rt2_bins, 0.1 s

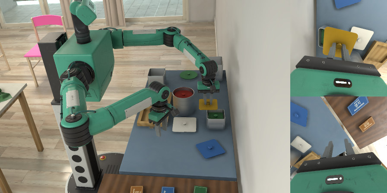R 480 -347 259, 0 0 -100, -45 -89 0, 37. L 683 9 176, 1 0 -100, -100 -6 -1, 18. Base. Camera 667 -1403 1131, -19 82 -54, 98 17 -9

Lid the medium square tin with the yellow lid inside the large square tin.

0 128 128 128 128 128 128 169 128 128 126 128 128 128 254 128 128 128
